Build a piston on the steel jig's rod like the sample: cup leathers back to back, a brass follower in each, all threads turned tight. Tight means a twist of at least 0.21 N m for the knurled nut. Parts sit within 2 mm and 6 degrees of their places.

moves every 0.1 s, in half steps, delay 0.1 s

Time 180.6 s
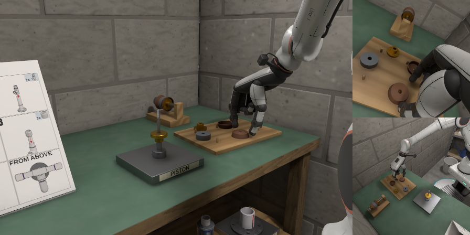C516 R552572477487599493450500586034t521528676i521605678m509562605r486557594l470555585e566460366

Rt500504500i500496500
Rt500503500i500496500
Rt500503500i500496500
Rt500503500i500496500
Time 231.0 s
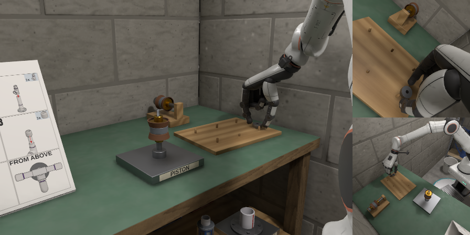C516 R566573493500600500429500570019t522538677i522595678m509562605r486557594l470555585e572473378

Rt500504500i500494500
Rt500504500i500493500
Rt499500500i500496500
Rt500503499i500495498m500500499r500500499
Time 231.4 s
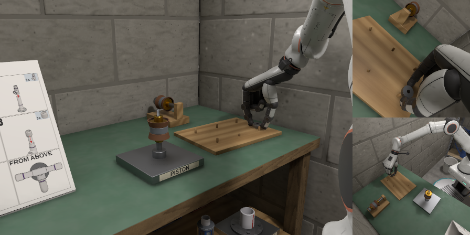C516 R566573493500600501429500570014t522541677i522589679m509562606r486557594l470555585e572473378

Rt500508498i501493497m500500496r500500496l500501497
Rt501511497i501491497m500499495l501500496
R499494498m500500495r500500496l501501496
R499476498t501511498i501491498m500500495r500500496l501501496
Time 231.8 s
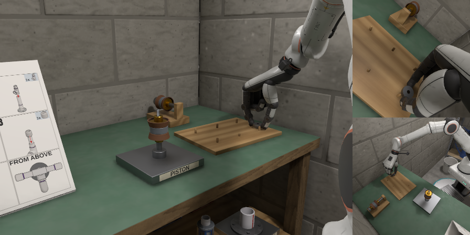C516 R567574493500600500429500570012t521541676i522588678m509562602r486557591l470556581e572473378

R499450498t501510498m500500495r500500496
R499422498m500500496r500501496l500501497
R493408493i502490497m500500496r500501496l500501497
R471410476500504500500m500500496r500501496l500501497
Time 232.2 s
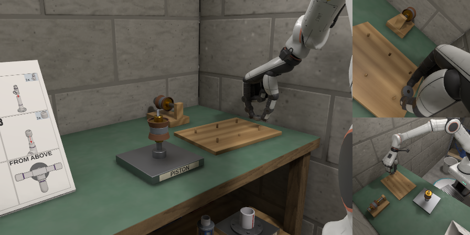C516 R566562493500600501429500570012t522542676i522588678m510562596r486558586l470557577e571469374

R448422458500508500500m500500496r500501496l500501497
R431438443500510500500m500500496r500501496l500501497
R425454438498510501500
R422464435498508501500m499502498r499502498
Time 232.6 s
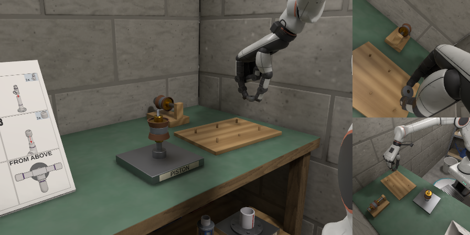C516 R555547484500600501434499575012t522542676i522588678m510562591r486559581l469559573e564456360

R421470433497508500500
R417474431497510500500
R418478433498510501500
R417480431498510501500
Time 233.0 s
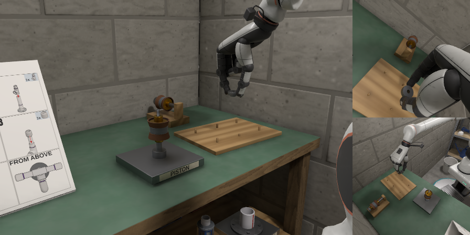C516 R538541469500600501439500579013t522542676i522588678m509564589r486560580l469559573e557446344

R417480431500510500500
R417482431500510500500
R420484432498510501500
R418484433498510501500
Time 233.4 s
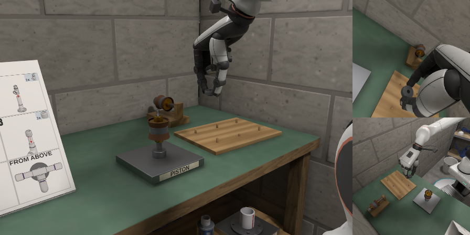C516 R520537455500600501446499584013t522542676i522588678m509564589r486560580l469559573e553442329

R418484433498510501500
R420486432498508501500
R422490435
R427492441498502501500
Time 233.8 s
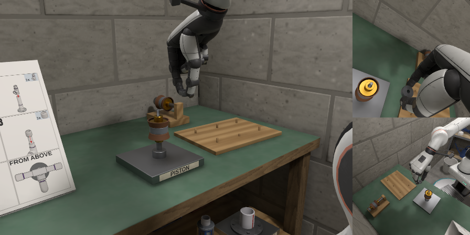C516 R502535440500600501452499588013t522542676i522588678m509564589r486560580l469559573e553440318

R438498453
R460512467
R481524479
R496520491
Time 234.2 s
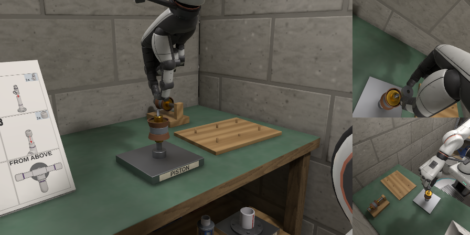C516 R490536431500600501452499588013t522542676i522588678m509564589r486560580l469559573e553440315

hold
hold
hold
hold
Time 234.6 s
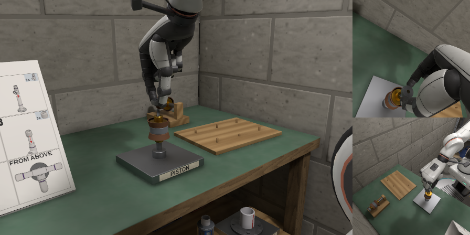C516 R490538431500600500452500588013t522542676i522588678m509564589r486560580l469559573e553440315

hold
R503498500
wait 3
R502500499
R503502500
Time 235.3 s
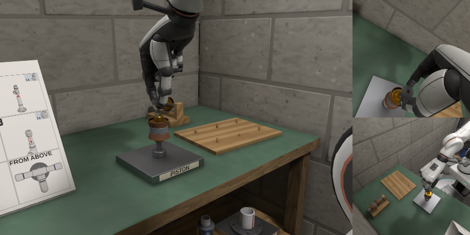C516 R490538431500600500452500588013t522542676i522588678m509564589r486560580l469559573e553440316

R503506500
R501506502
R501506502
R502506499
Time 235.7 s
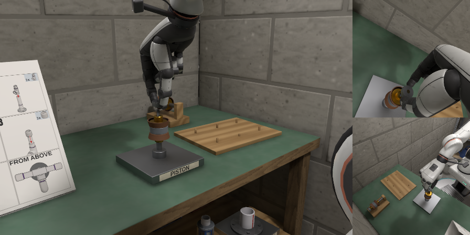C516 R490539431500600500452500588013t522542676i522588678m509564589r486560580l469559573e552440317

R502508499
R502508499
R502510499
R502512499
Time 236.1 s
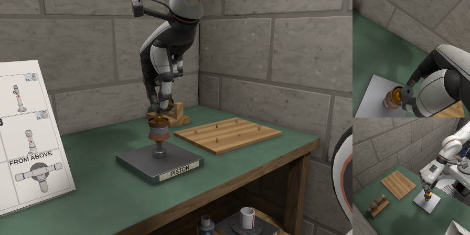C516 R490541431500600500452500588013t522542676i522588678m509564589r486560580l469559573e552440317

R502510499
R502508499
R502498499
R503496500
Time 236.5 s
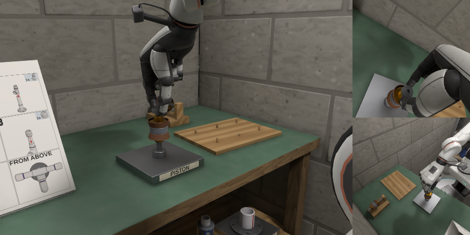C516 R490543431500600500452500588013t522542676i523588678m509564589r486560580l469559573e552440317

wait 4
Rt500509498i500492498r500501499
Rt500504499i500496499
Rt500499500i500501500r500499500
Rr500499500
Rt500498500i500502500
Rt500498500i500502500
Rt500496500i500504500
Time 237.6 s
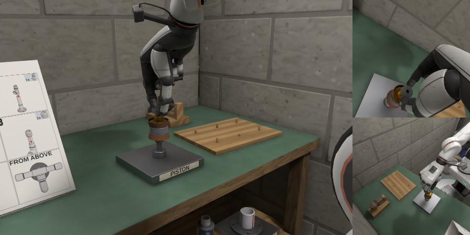C516 R490543431500600500452500588017t523539677i522590678m509564589r486560580l469559573e552440317

Rt499491500i499510500m500497505r500499506l501498505
Ri499510500m500499505r500499505l500498504
Rt499495500m500499510r500498510l501497508
Ri500503500m500500509
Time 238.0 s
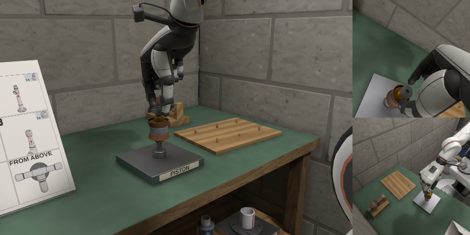C516 R490543431500600500452500588029t522531677i522600678m509562594r486558585l469557577e552440318

Rm500500504r500499506l500500504
Rm500500503r500500503l500500503
R523502484m500500503r500500503
R553506465m500500503l501500502
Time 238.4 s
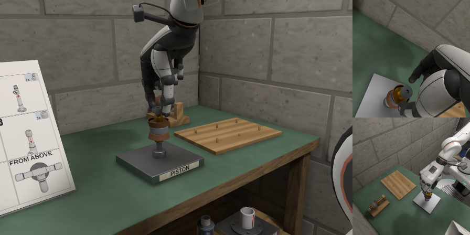C516 R491543431500600500452500588031t521530677i522602678m509562601r486557592l469556583e553440316

R562506446m500500503
R550504435l501500501
R502502433i501494499m500500502
R444498441i500496499
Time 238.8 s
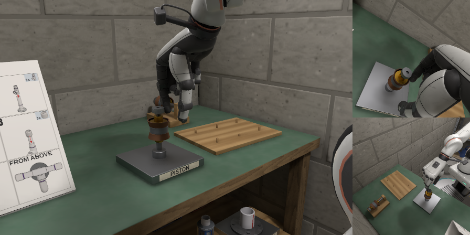C516 R502544420499600501453499588031t521530677i522603678m509561605r486557594l470556584e558440303

R429498486i500499500
R450500537
R486502566497500500500
R515500563
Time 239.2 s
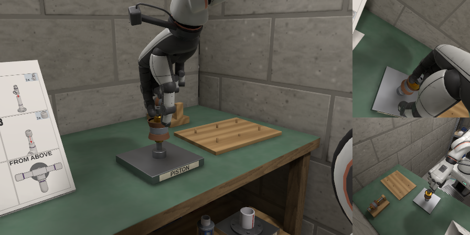C516 R490544420500600500452500588029t521530677i523599678m509562605r486557594l470556584e555439311

R542500542i497506501
R562502512i497501500
R559500473i498495499
R549498444i500492499
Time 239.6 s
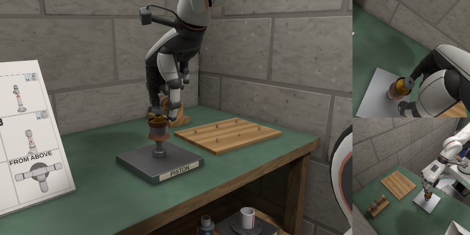C516 R498544426500600500452500588034t521530677i520609679m509562606r486557594l470556584e556439310

R503498434i501492499
R445500443
R429500486i500499500
R452500539
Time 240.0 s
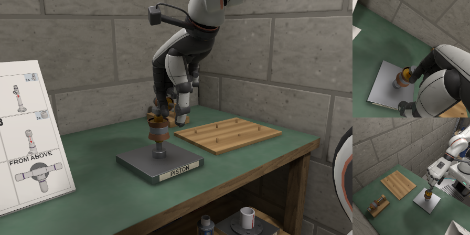C516 R494544414500600501452499588030t521530677i521601678m509562605r486557594l470556584e559440304

R487500565i500501500
R517500562
R542498542
R564500514i497502500
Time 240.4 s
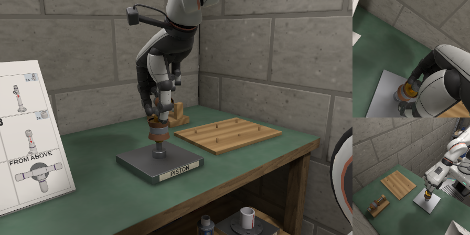C516 R491544426501600500451500587032t521530677i523605679m509562606r486557594l470556584e554439314

R560500475i499495500
R549500444i500492499
R503500434i501491499
R447500442i501493499
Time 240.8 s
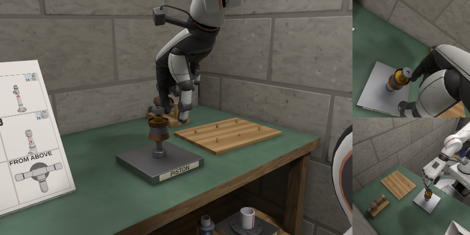C516 R501544420499600500453499588031t521530677i521604678m509562605r486557594l470556584e558440303

R432500487i500498500
R452498539i500501500
R487498565
R517500562i500501500
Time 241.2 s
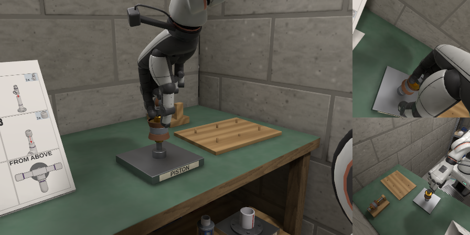C516 R489544420501600500452500588029t521530677i522599678m509562605r486557594l470556584e555439311

R543498541
R561500511i498500500
R561500472i499495500
R551500444i500492500
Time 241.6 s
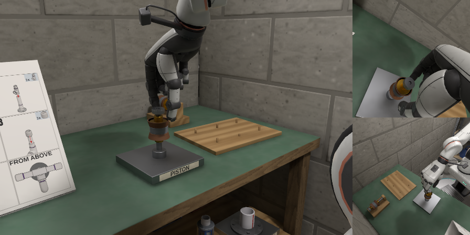C516 R497544426500600500452500588034t521530677i520610679m509562606r486557594l470556584e556439310

R504500433i501490499
R449500441i501493499
R434500486i500499500
R454500539i500501500
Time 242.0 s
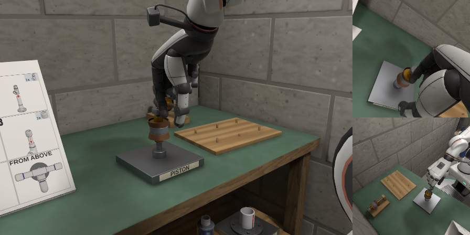C516 R494544414500600501452499588030t521530677i521601678m509562605r486557594l470556584e558440305

R487500565
R515500563
R543498541i498506501
R562500512i497501500
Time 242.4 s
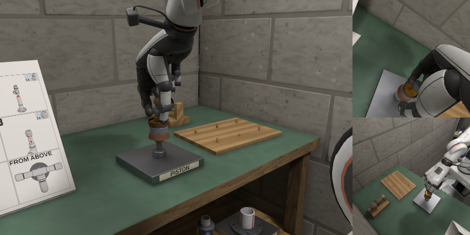C516 R489545424500600500451500587030t521530677i523602678m509562606r486557594l470556584e554439313

R562500473
R550500443i500492499
R504498433i501491499
R447498442i501493499
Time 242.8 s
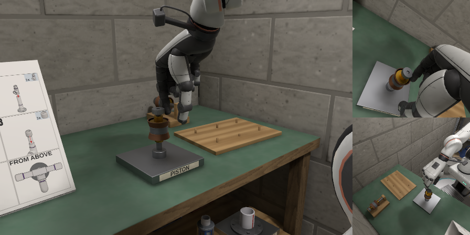C516 R501545420499600500453499588031t521530677i520604678m509562605r486557594l470556584e558440304

R432500487i501499500
R453500538
R489500564
R516500565
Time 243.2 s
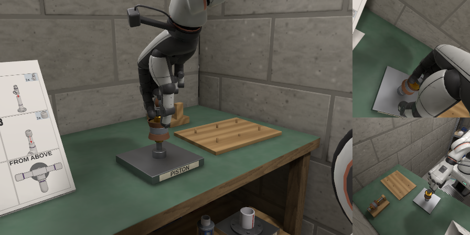C516 R489545420501600500452500588029t521530677i522600678m509562605r486557594l470556584e555439311

R527498545i498504501
Ri497500500
hold
Ri499497499
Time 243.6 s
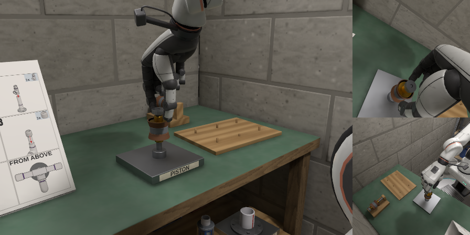C516 R492545428500600500452500588032t521530677i521605679m509562606r486557594l470556584e553440315

R506500498
R521500495i500496499
R544498489i500495500
R553498468
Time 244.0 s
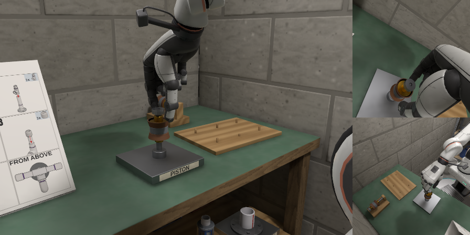C516 R493545427500600500452500588033t521530677i520606678m509562606r486557594l470556584e554439314

R547500442i501491499
R501498436i502491499
R448498444i501496499
R432500487i500501500
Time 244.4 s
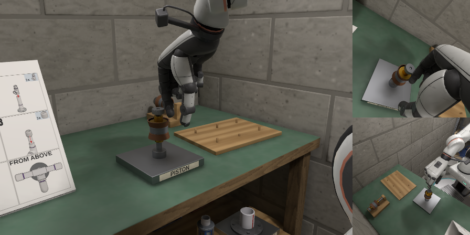C516 R498545416499600501453499588029t521530677i521599678m509562605r486557594l470556584e559440303

R452500539i500503501
R487500565
R517500562
R542498539i498504500
